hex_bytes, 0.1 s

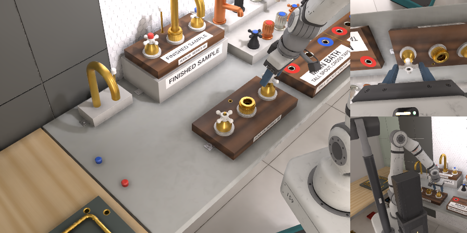R 262 792 934, -21 95 21, -71 0 -70, 57. Base. Camera 894, -2 71 70, 100 3 0

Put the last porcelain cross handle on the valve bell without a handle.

8117FA83C800800800919800800800
